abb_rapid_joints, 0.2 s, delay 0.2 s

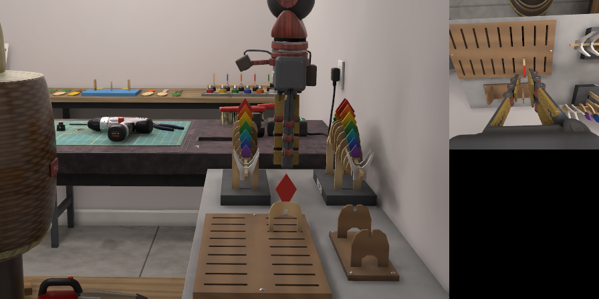R joints 13 35 27 79 1 39 -12, 657 -144 144, -1 1 -100, 3 100 1, 18. Torso joints 414. Camera 527 -1311 382, 2 98 -19, 100 -2 0
MoveAbsJ [13.2,34.8,27.0,78.9,1.1,39.3,-12.2], vmax, fine, tool0;
g_MoveTo 18.0;
Set_torso [413.8];

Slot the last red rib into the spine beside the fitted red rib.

MoveAbsJ [13.0,34.7,27.5,79.2,0.4,38.1,-11.6], vmax, fine, tool0;
